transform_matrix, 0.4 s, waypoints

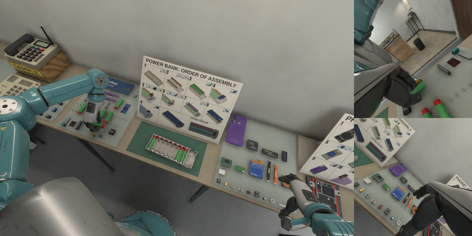R 399 -430 1007, 0 0 -100, 100 0 0, 96, tips 15 -12 123, 21 106 124, 4 106 125. L 457 343 909, 0 1 -100, 100 7 0, 14, tips 16 -33 124, 21 -62 125, 4 -61 125. Base. Camera 202 -95 1620, 50 13 -86, 33 -94 5
right matrix: 0.000 1.000 0.002 0.399 1.000 0.000 -0.001 -0.430 -0.001 0.002 -1.000 1.007; gripper: 0.096; thumb: 0.015 -0.012 0.123; index: 0.021 0.106 0.124; middle: 0.004 0.106 0.125
left matrix: -0.067 0.998 -0.002 0.457 0.998 0.067 0.009 0.343 0.009 -0.001 -1.000 0.909; gripper: 0.014; thumb: 0.016 -0.033 0.124; index: 0.021 -0.062 0.125; middle: 0.004 -0.061 0.125
base: 0.000 0.000 0.000

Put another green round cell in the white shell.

right matrix: 0.000 1.000 0.002 0.400 1.000 0.000 -0.001 -0.430 -0.001 0.002 -1.000 1.007
left matrix: -0.466 0.885 -0.015 0.459 0.884 0.466 0.023 0.235 0.028 -0.003 -1.000 0.937; gripper: 0.000; thumb: 0.016 -0.041 0.122; index: 0.020 -0.056 0.124; middle: 0.004 -0.058 0.124
